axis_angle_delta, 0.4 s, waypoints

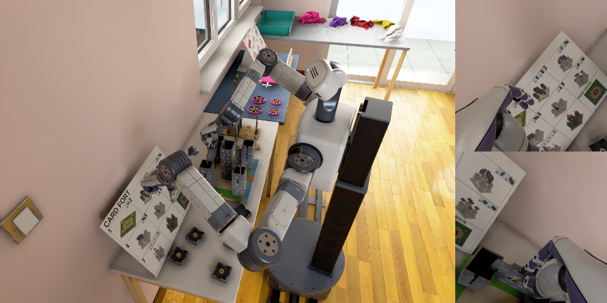R 496 96 202, -1 0 -100, 99 13 -1, 0, tips 15 37 125, 24 51 126, 6 53 124, -10 43 56, -22 41 51. L 462 479 297, 0 0 -100, -99 13 0, 74, tips 15 -3 124, 24 -91 126, 7 -91 125, -10 -40 66, -21 -39 59. Base. Camera -45 977 1060, 35 -67 -65, -90 -44 -2

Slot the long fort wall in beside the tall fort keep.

right position: 0.0 0.0 -2.0; thumb: 0.4 1.3 -0.4; index: -0.1 -0.2 -0.1; middle: 0.0 -0.5 -0.2; ring: 0.0 0.0 0.0; little: 0.0 0.0 0.0
left position: 0.0 0.0 0.0; gripper: 7.4; thumb: 0.0 0.0 0.0; index: 0.0 0.0 0.0; middle: 0.0 0.0 0.0; ring: 0.0 0.0 0.0; little: 0.0 0.0 0.0
base: 0.0 0.0 0.0
